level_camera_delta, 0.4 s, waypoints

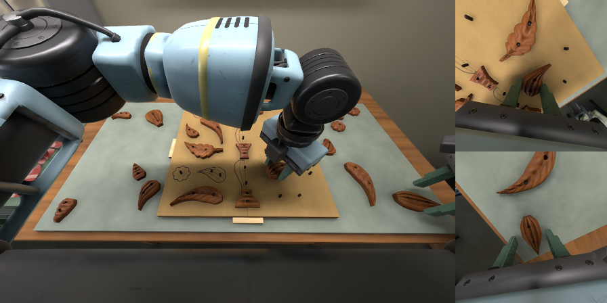R 445 332 111, -1 100 0, 32 0 95, 57. L 117 320 176, 1 100 -1, 53 -1 -84, 38. Base. Head 0 55. Camera 385, 0 82 57, 100 0 0

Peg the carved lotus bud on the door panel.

R499520501500499500500 L500506501500500500490 B500500500
